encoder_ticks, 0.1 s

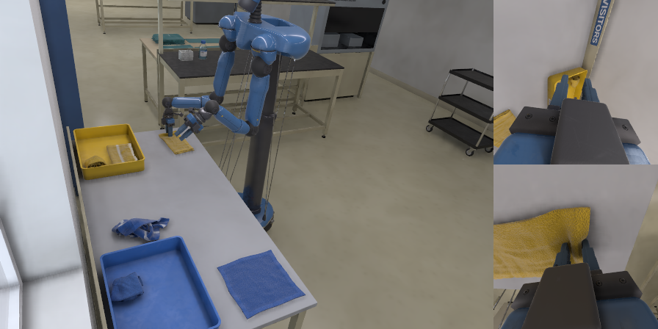R joints 15 2 88 5 -91 -22, 431 -292 837, -1 9 -100, 11 -99 -9, 26. L joints 8 -2 132 7 -81 84, 536 257 1128, 76 -1 -64, 64 0 76, 30. Torso joints 796. Base. Camera 1051 1846 2045, -43 -73 -54, -89 44 11
2223,2070,3044,2105,1008,1802,26,2144,2021,3554,2125,1132,2999,30,796,0,0,2048

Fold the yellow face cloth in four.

2227,2071,3040,2117,1006,1799,16,2143,2021,3554,2125,1132,2999,30,796,0,0,2048
